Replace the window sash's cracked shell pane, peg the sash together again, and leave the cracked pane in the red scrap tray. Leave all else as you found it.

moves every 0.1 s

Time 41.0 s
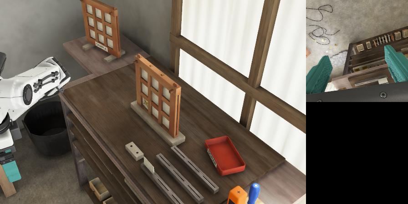C540 R408680395500600500454500589094e421661466

hold
R500498500
R500494500e500494500
R500488500e500488500
R500483500e500483500
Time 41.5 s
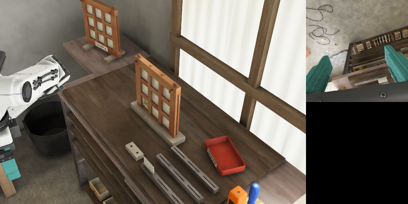C540 R408677395500600500454500589094e421659466

R500479500e500480500
R499474500e499476499
R499474499e499476499
R500477500e500478499
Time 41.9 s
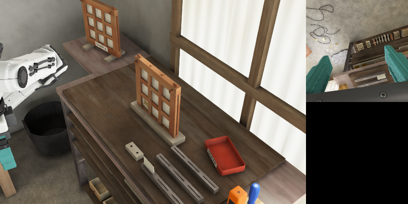C540 R408667395500600500454500589094e421649466

R500477500e500478500
R500477500e500477500
R500477500e500477500
R500478500e500478500
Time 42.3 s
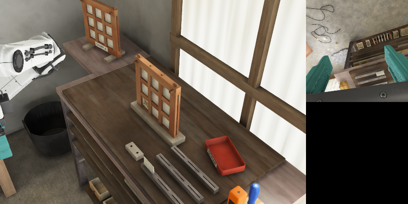C540 R409658395500600500454500589094e421640466

R499479500e500479500
R499479500e500479500
R500478500e500478500
R500478500e500478500
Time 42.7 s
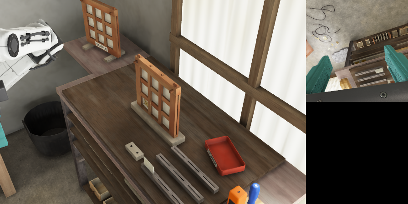C540 R408648395500600500454500589094e421631466

R500479500e500479500
R500480500e500480500
R500479500e500479500
R500478500e500478500
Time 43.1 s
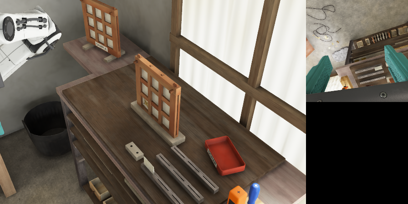C540 R409640395500600500454500589094e421622466

R500478500e500478500
R500480500e500479500
R499483500e501481501
R499488500e502485501
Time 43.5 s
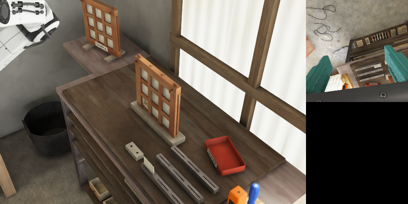C540 R408631395500600500454500589094e421613466

R500494500e501492501
hold
R500499500
hold
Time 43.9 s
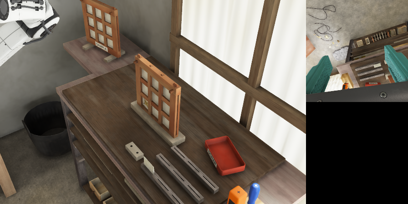C540 R408630395500600500454500589094e421612466

hold
hold
B501499502
B505493509
B511484521
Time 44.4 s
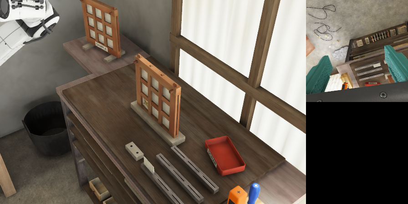C540 R409630395500600500454500589094e421611467

B518475535
B524466547
B530459556
B534454563
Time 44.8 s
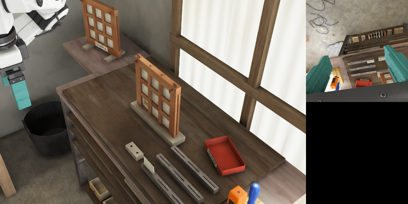C540 R424630406500600500442500581094e426611479

B537451569
B539450572
B538450571
B536452568
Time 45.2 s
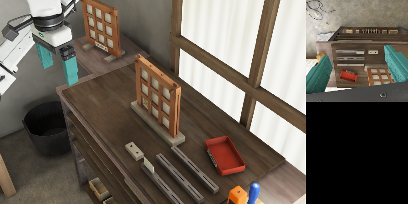C540 R444630427500600500426500567094e431611498

B533456562
B528462553
B522470542
B516478531
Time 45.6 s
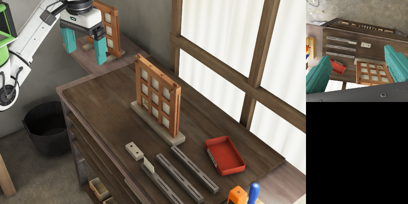C540 R456630446500600500416500554094e431612514

B509487518
hold
hold
hold
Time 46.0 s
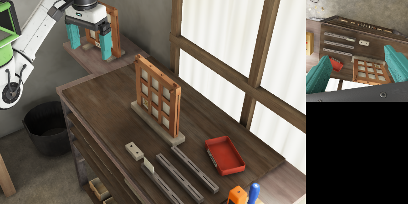C540 R458630450500600500414500551094e431611517

hold
hold
hold
R506504506500503499460
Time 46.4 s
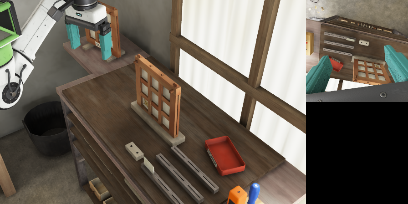C540 R458630450500600500414500552094e431611517

R514510514501507497460e499511508
R524517524501512496460e497518514
R530522530501516494500e491518518
R533525534502518494460e480510519
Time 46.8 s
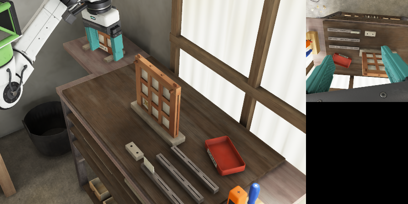C540 R469638460507600500426505567079e430618522

R532526535504519494460e479508517
R529526536505518494460e485515516
R527526536505518494463e484513515
R524526536507518494500e484513514
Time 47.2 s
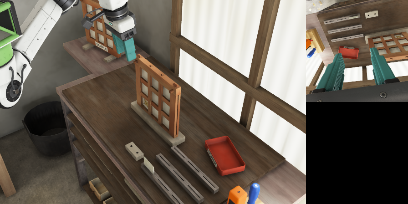C540 R481649476515599504446505584043e422623529

R521526535508518494500e487516513
R519527534509517494500
R516527534510516495500
R513526534511515495500
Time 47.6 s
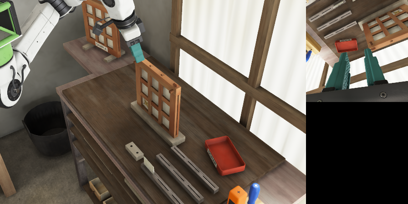C540 R488661490525596512468496595028e417631534

R511526534512515495500
R508525533513514495500
R506525531514514496500e480513510
R503524531514513496500e478512509
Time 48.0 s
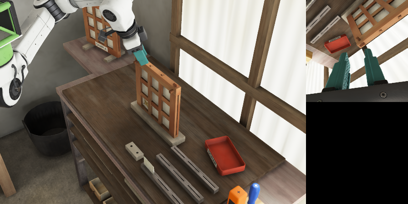C540 R491670502533592522485482597028e410638539

R501523531515512496500e476512509
R499523530515512495500e475514508
R497523528516511495500e474512507
R495522527516510495500e474517507
